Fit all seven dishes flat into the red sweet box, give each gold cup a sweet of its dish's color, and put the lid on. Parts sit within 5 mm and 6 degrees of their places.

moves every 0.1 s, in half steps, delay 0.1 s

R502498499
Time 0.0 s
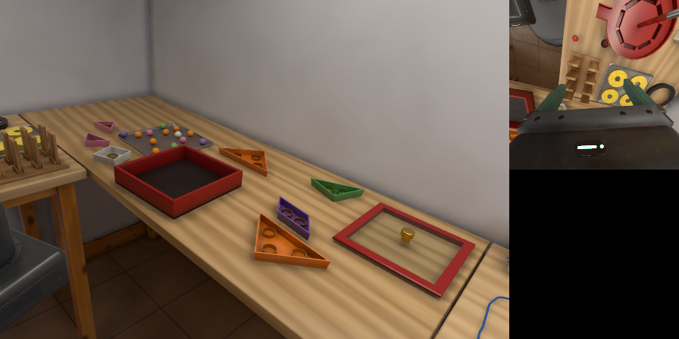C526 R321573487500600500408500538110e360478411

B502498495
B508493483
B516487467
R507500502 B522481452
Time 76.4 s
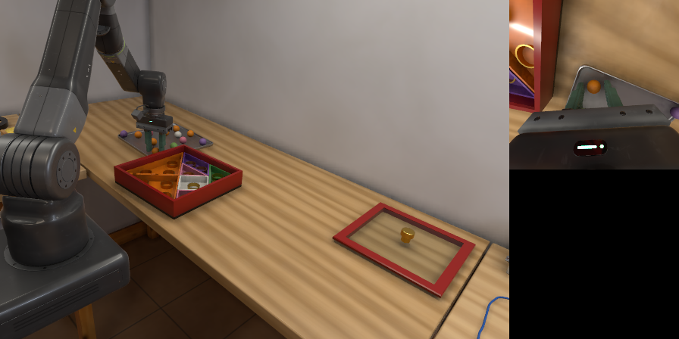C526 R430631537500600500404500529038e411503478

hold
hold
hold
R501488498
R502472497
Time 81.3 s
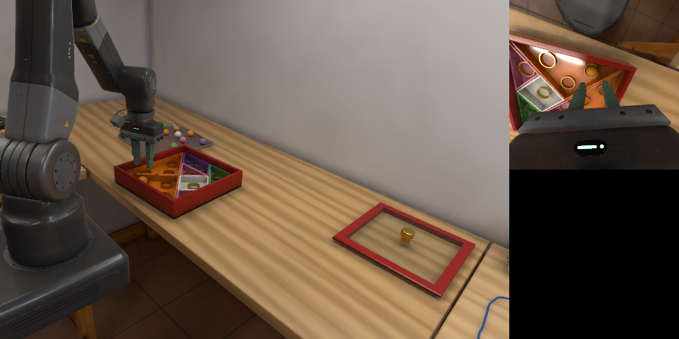C526 R435616486500600501406500533032e413481440

R509494618
R509498618
R510500617
R510500617
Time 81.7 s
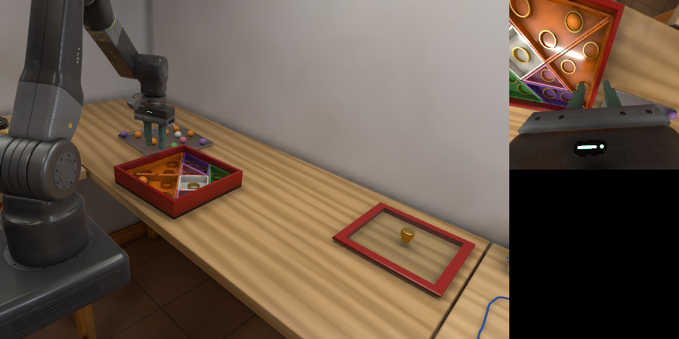C526 R438613512500600500406500533035e414487454

R508500616
R508508609
R508518597
R507530572
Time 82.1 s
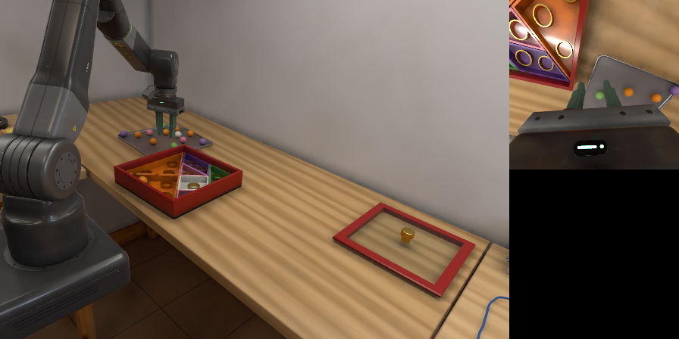C526 R440614538500600499406500533035e416497470

R503540544
R502534520
R501522506
R501510498
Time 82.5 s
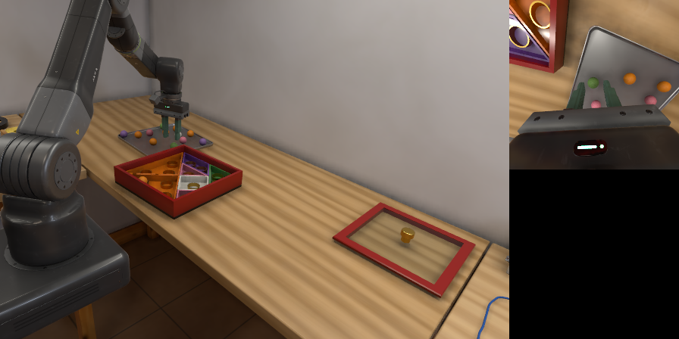C526 R441622549500600500406500533035e417506481

R499502497
hold
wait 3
R500496496
hold
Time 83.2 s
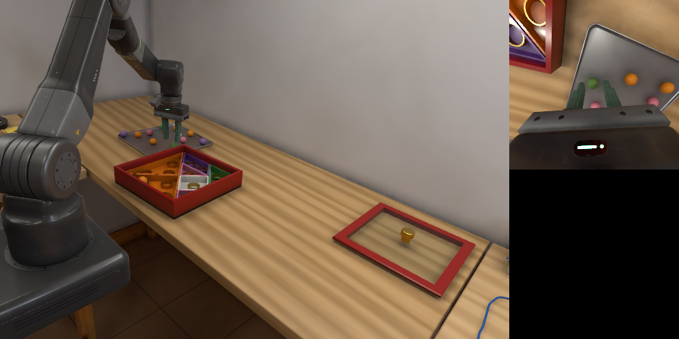C526 R441624550500600500406500533035e417507481

hold
hold
R507502504
R511510509
R507520507
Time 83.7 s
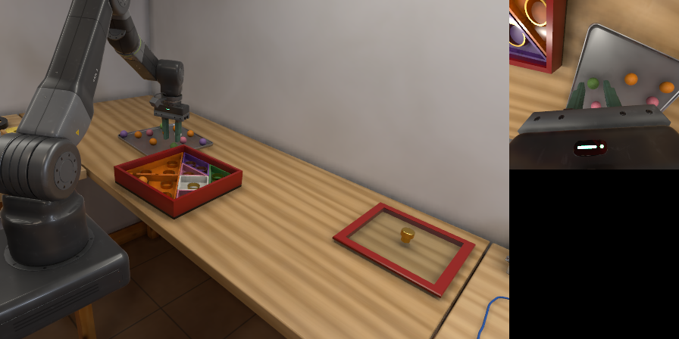C526 R442624550500600500406500533035e417507482

R502528501
R501526498
R500518496
R500510496
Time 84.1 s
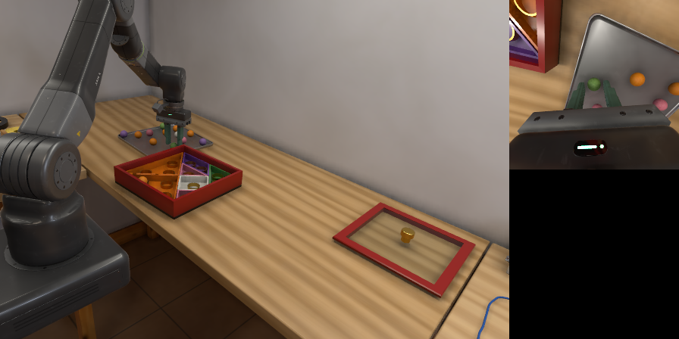C526 R443629551500600500406500533035e418511485

hold
hold
R501498498500500500497
hold
hold
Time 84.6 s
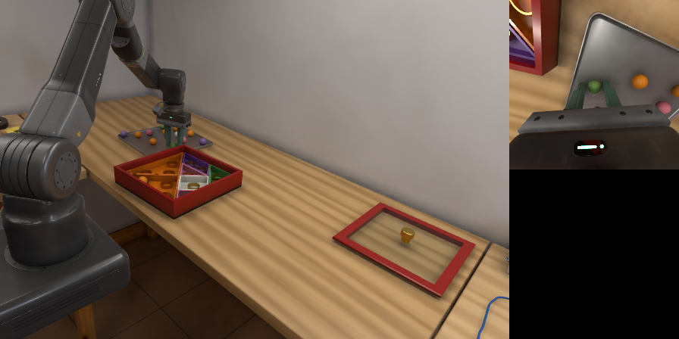C526 R443631551500600500406500533035e418511485

R499496497500500500496
hold
R499498497502500501497
hold
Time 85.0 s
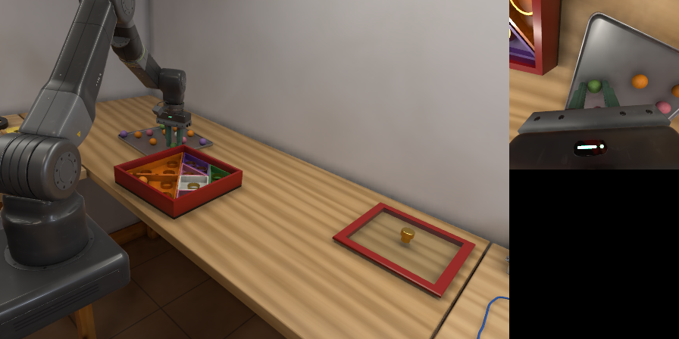C526 R443631551500600500406500533031e418511485

R501498498500500500497
hold
hold
R499498497500500500497
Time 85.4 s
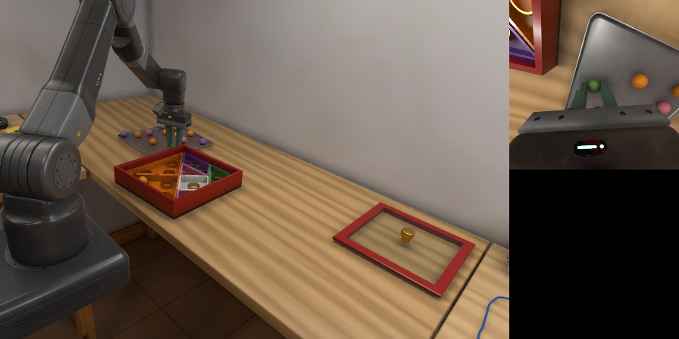C526 R443631551500600500406500533025e418511485

hold
hold
R499486497
R499472497
R502450497
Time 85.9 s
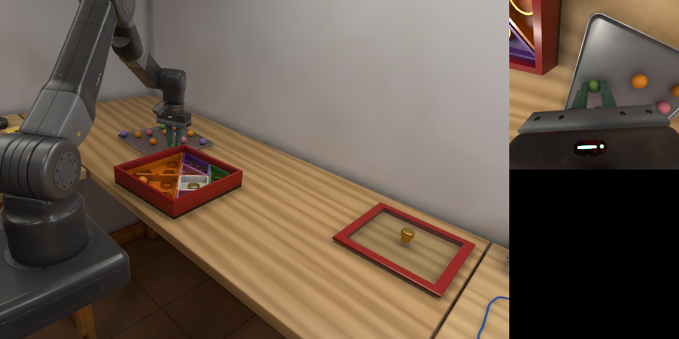C526 R443630551500600500406500533023e418511485

R505432491500502500500
R524424468500512500500
R546432444500524500500
R565456422500536500500
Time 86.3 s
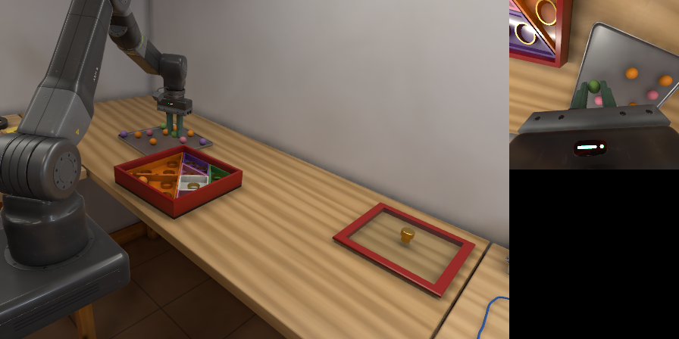C526 R445617548500600500407500537023e419504478

R574482411500542500500
R577494409500546500500
R578498407500546500500
R577498406500546500500
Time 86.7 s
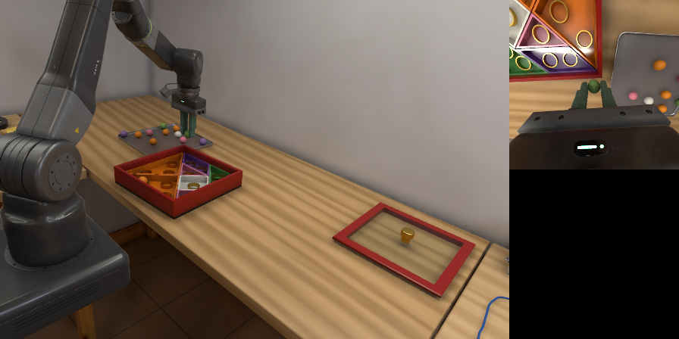C526 R460611530500600500423500563023e425495466

R576498408498544499500
R573500413498538499500
R567504422498532499500
R554510435498520499500
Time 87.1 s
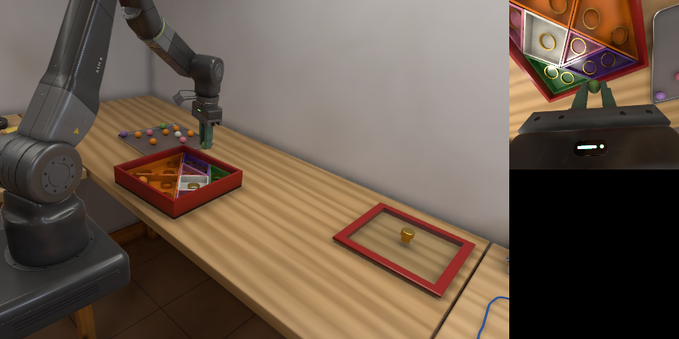C526 R477611510500600500447499585023e433491456

R540514450500508500500
R523516470
R509514485
R501508494
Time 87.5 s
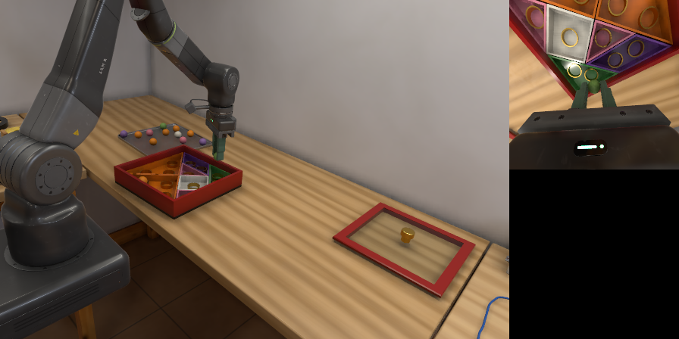C526 R486614499499600500456499590023e438491453

R500502496
hold
hold
hold
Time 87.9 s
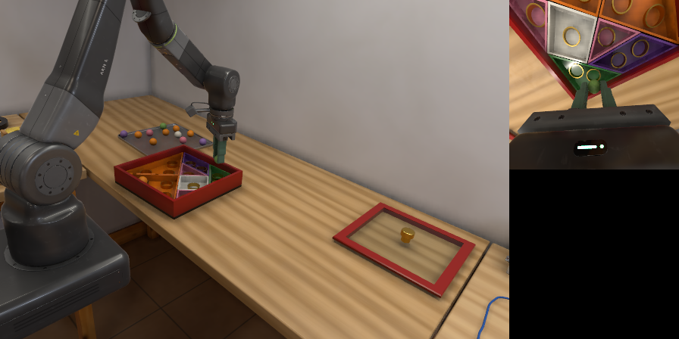C526 R486616498500600500455500590023e439491453

hold
R497500501
hold
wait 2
R499506497
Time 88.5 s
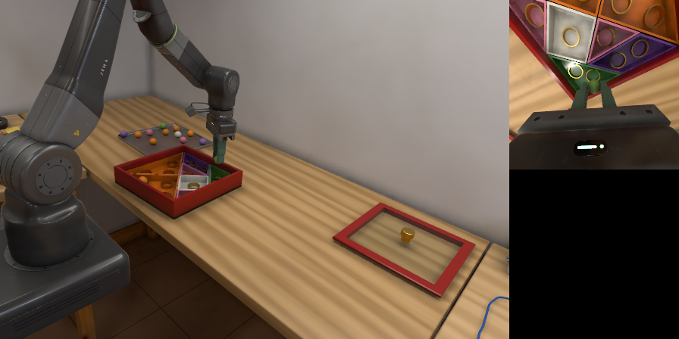C526 R486616499500600500455500590023e439491454

R499518497
R499532497499500497500
R500540496
R499538497
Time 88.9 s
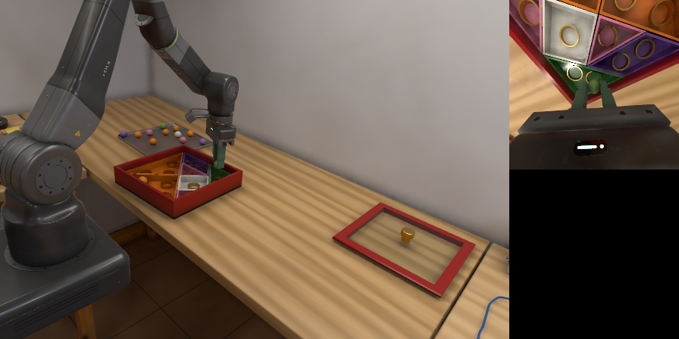C526 R486621498501600500455501589023e440493456

R499530497
R498522496
R499516497500500500507
hold
